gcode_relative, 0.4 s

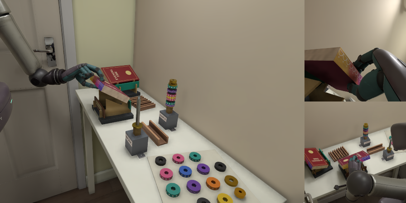R 437 199 151, 74 -50 -46, 53 0 85, 20, tips 14 28 124, 24 63 125, 6 64 125, -10 43 56, -22 41 51. Camera 325 -567 414, 39 83 -40, 92 -39 8

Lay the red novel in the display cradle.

G91 G1 X-6.4 Y-0.5 Z-17.0 A2.6 B-1.6 C0.0 S5.6
M100 (thumb) 2.0 0.8 0.1
